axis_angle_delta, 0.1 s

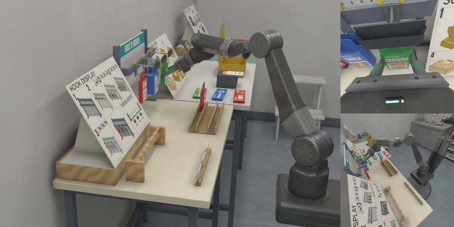R 725 -384 972, 84 2 -55, 2 -100 0, 69. Base. Camera 243 1537 1508, 22 -91 -35, -97 -24 1

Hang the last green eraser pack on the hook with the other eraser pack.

position: 1.2 0.1 -0.2; rotation: -0.18 -0.98 -0.11 0.1; gripper: 6.2
base: 0.0 0.0 0.0
